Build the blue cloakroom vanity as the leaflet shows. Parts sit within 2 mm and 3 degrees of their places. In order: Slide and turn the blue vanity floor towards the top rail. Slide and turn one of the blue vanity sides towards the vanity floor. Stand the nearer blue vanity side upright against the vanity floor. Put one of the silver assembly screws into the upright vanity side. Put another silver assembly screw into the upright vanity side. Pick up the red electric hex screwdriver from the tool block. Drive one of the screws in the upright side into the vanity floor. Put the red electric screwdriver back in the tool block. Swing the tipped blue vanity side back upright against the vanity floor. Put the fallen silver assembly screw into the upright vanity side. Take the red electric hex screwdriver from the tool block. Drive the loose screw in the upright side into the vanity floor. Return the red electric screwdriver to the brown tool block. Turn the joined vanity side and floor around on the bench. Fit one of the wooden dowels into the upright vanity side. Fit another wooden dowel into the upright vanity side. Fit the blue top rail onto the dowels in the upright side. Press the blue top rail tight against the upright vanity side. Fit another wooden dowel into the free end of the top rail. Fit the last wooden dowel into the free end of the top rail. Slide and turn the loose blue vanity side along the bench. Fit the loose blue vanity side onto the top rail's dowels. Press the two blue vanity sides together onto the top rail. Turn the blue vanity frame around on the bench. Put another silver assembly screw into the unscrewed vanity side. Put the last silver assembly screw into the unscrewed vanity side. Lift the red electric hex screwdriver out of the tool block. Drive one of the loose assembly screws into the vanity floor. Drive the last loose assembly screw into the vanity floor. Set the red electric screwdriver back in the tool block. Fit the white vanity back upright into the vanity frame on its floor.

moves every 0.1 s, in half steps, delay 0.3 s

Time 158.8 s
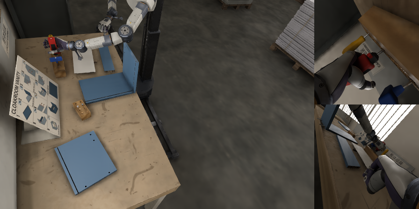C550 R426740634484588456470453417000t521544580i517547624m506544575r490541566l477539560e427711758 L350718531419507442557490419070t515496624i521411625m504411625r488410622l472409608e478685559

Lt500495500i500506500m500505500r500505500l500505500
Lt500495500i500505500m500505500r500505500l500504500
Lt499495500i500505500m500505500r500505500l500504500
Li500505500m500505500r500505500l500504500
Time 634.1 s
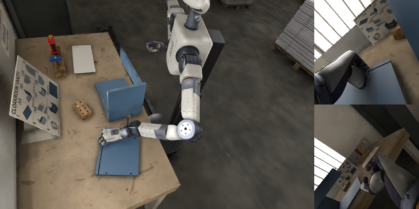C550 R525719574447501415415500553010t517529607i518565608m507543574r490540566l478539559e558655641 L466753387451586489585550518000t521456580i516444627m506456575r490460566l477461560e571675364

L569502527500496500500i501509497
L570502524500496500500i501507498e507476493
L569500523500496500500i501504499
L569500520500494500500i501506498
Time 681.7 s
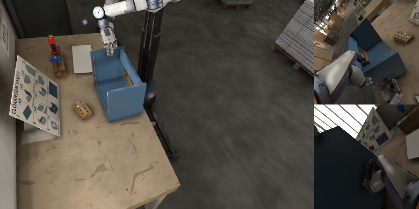C550 R455733510543499410410500457000t517539604i521552606m507546560r490544554l477543549e434695629 L454690509507600499451504587040t515481624i524425626m506426625r490460566l479460559e516613538

Rt505525479i507478480m499500500r500501500l501500500
Rt504522483i506481485m500500497r500501497l500501498
Rt503518487i505484488
Rt502514490i504488491m500500497r500501498l500501498
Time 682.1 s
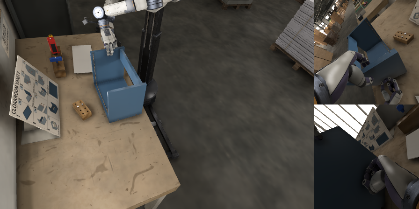C550 R455733510543499410410500457000t518540604i520551605m507544566r490542559l478541553e434695629 L454690509507600499451504587040t515481624i524425626m506426625r490460566l479460559e516613538

Rt501510493i503492494m500501497r500501498l500501498 L497500499
Rt501505496i502496497r500501498
Rt500500499i501500500m500501497r499501498l500501498
Rt499497501i500503502m500501499l500500499
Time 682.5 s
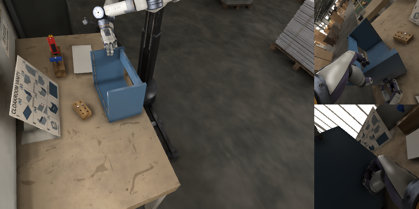C550 R455733510543499410410500457000t518541604i520551605m506544562r490543556l478542551e434695629 L454690509507600499451504587040t515481624i524425626m506426625r490460566l479460559e516613538

Rt499497501m500500503r500499502l501499502
Rm500499505r500498504l501498504
R499500503t502512493i502490493m500499506r500498505l501498504 L500494500
R496500509t504523484i505480484r500499502e485500507 L502482499e501482502
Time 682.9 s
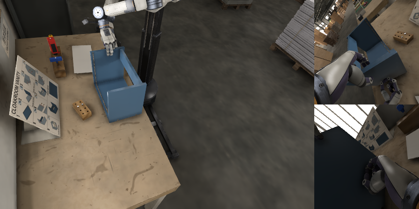C550 R455733510543499410410500457000t517539604i520552606m506545560r490544554l477543549e434695629 L454690509507600499451504587040t515481624i524425626m506426625r490460566l479460559e516613538

R490500521t505525479i506478480m500500501r500501500l501500500 L502464499
R484498534t504522483i505481485m500500497r500501497l500501498 L503446501
R481492548500498500500t503518487i504484488 L509442504499502506500t500490500i500506500m500505500
R479484561500494500500t503514490i504488491m500500497r500501498l500501498 L521446503496504512500
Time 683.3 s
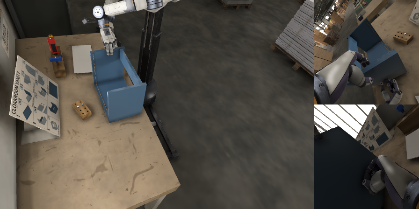C550 R455733511543500410410500457000t518541604i520551605m507544566r490542559l478540553e432695631 L454688509507600499451504587040t515481624i524425626m506426625r490460566l479460559e516610539

R479474572500490500500t502509493i503492494m500501497r500501498l500501498 L539460501494504520500t500495500i500507500m500505500
R481466583500486500500t501505496i502496497r500501498 L553472502491504527500t500497500i500506500m500505500e595458475
R483458589500484500500t500500499i501500500m500501497r500501498l500501498 L562480504490506533500t500500499i500502500m500501500
R482454594500482500500t499497501i500503502m500501499l500501500e418464580 L568484507489508535500t501490497i499505498m500505498r500500499
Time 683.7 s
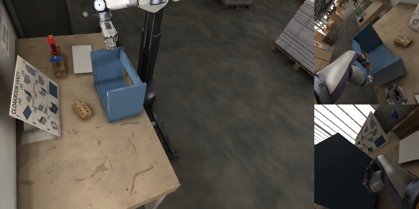C550 R451731522545500411411500455000t518541604i520551605m507544562r490543556l478542551e422696643 L457677510501600497453503588027t515472624i524431626m506430625r490460566l479460559e525603536

R483454596499480498500m500500503r500499502l501499502 L572488509492510536500t500501500i500502500m500501500r500499500
R483454596497480499500m500499505r500498504l501498504 L575490509493512538500t501492499i499506499m500505499r500500499l500500499
R482454594497482499500t502511493i502490493m500498506r500498505l501498504 L579492512495514536500t501484495i499509497m500508497r500500497l500500497
R482456594498482501500t500500501i499501501m500498512r500498510l501498509 L582494514496516535500t502478492i498511496m500511496
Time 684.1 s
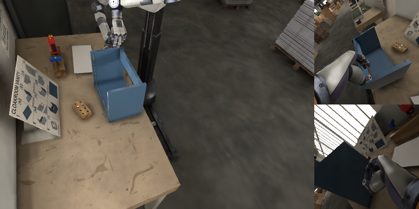C550 R448723540555501416416500445000t517539604i520553606m507546560r490544554l478543549e406690660 L468673510478597491456499590017t516467623i523436625m506435624r490460565l479460559e548598531

R483454593500482500500t500499502i500503502 L583496519500516533500t499509503i501494502m500497502r500500502l500500502e654528523
R483454596500482500500l500499505 L585500522503518534500t499516505i501491503r500500502l500500502e658538540
R483454593499482498500t500501501i500501501 L587506525504518533500r500500502
R482456594497482499500t500502501i500499501 L588510527507518533500r500500501l500500501e662574577
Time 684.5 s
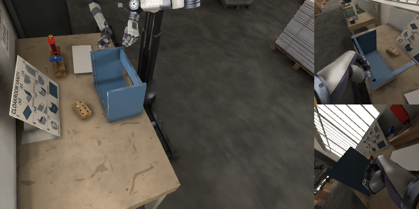C550 R445714560565500424424500435000t517539604i519552606m507543571r490541563l479540557e394678675 L483671512454588491467492594000t516454619i522444623m506444622r490460563l479460556e579602532

R483454593497482499500 L589514529509518532500e659580598
R483454593500480500500t501505496i501495496m500500499r500500499l500500499 L589518529507518533500
R483458582499482498500t503517487i504484487m500500497r500500497l501500497 L589522531507518533500
R486470563499488498500t505525479i506477479 L585524534507518533500
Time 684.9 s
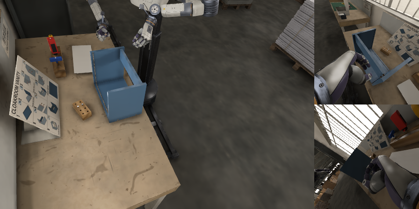C550 R442705579573500432432500427000t517540606i519554608m507543575r490541566l478539560e386662688 L499672518434575502482482597019t515470624i523436626m506436626r490460566l479461559e611615546

R492482540499492498500t504521484i505481484m500500497r500500497l501501497 L580526532505516535500
Rt503517488i504484488m500500497r500500497l501501497 L575530533504516536500
Rt502512491i503488491m500500497r500500497 L562526527501514532500
Rt502508494i503492494m500500497r500500497l500500498 L540514515500508522500
